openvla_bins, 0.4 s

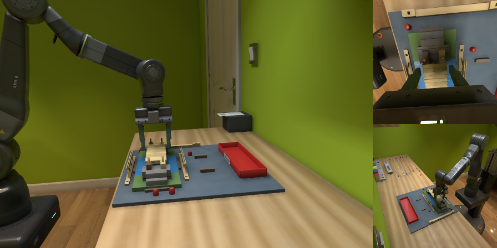R -95 65 844, 5 98 21, 99 -7 9, 68. Base. Camera 1148, -4 -98 -21

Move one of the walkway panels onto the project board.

128 128 128 128 128 128 56 128 128 128
